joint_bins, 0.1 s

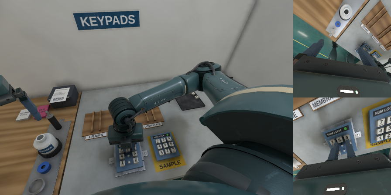R joints 68 47 -90 127 -112 86 113, 327 -150 64, 1 0 -100, -53 -85 0, 23. L joints 100 29 -85 97 -80 99 -111, 452 95 273, 0 0 -100, 0 -100 0, 110. Torso joints 386. Base. Head -39 42. Camera 95 -52 541, 58 -46 -67, -62 -78 0

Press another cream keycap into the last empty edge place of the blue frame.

127 147 130 128 131 123 126 53 128 128 128 128 128 128 128 255 128 128 128 128 128 128
